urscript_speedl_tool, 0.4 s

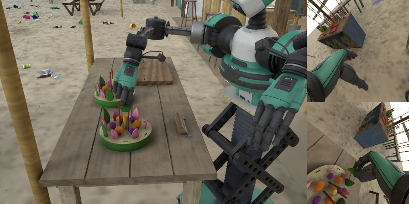R -101 430 848, -26 96 11, -6 10 -99, 3, tips 15 36 124, 24 54 125, 6 54 125, -10 41 60, -22 40 55. L 261 331 505, 1 100 0, 73 0 69, 96, tips 15 12 123, 21 -106 124, 4 -106 125, -13 -107 122, -28 -104 102. Base. Camera 612, 0 45 89, 100 0 0

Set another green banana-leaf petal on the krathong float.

speedl(in_tool([0.041, 0.043, 0.173, -0.07, -0.02, -0.22]), a=5) # right
rq_move(255) # right
set_thumb([0.000, 0.000, 0.000]) # right
set_index([0.000, 0.000, 0.000]) # right
set_middle([0.000, 0.000, 0.000]) # right
set_ring([-0.002, 0.002, -0.004]) # right
set_little([-0.001, 0.002, -0.002]) # right
speedl(in_tool([0.000, 0.000, 0.000, 0.00, 0.00, 0.00]), a=5) # left
rq_move(0) # left
set_thumb([0.000, 0.000, 0.000]) # left
set_index([0.000, 0.000, 0.000]) # left
set_middle([0.000, 0.000, 0.000]) # left
set_ring([0.000, 0.000, 0.000]) # left
set_little([0.000, 0.000, 0.000]) # left
set_base([0.000, 0.000, 0.000])
